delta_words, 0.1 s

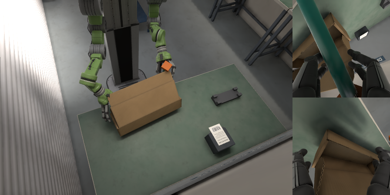R -134 968 451, 51 83 -24, 44 -1 90, 126, tips 18 -89 136, 18 90 137, -18 90 137, -18 -90 136. L 169 886 635, 24 50 -83, 88 -47 -3, 30, tips 18 23 146, 18 -23 147, -18 -26 147, -18 27 146. Base. Camera 1936, 4 88 48, 100 -4 0

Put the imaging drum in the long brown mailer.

R left 9 down 3 near 9 tipnear 1 ccw 14 tipright 3t500500501i500500500m500500500r500500500 L left 34 up 30 near 20 tipaway 3 cw 8 tipright 10 close 1t500500500i500501500m500503500r500495501 B500500500
